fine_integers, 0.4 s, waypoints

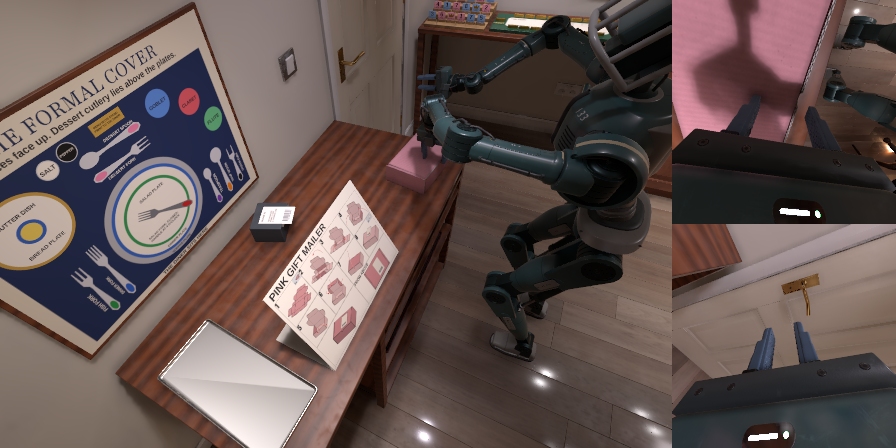R 680 -285 184, 99 -2 -17, 17 -8 98, 28. L 498 18 89, -10 1 -100, -99 8 10, 63. Base. Camera 182 1040 978, 41 -51 -76, -85 -51 -11
68043,-28481,18388,14041,12745,11578,2788,49808,1782,8874,20802,-22644,-1085,6306,0,0,0

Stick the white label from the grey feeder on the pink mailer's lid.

69722,-28679,18669,13666,12970,11439,2788,48731,4225,14158,20881,-22569,-1178,6284,-5,7,0
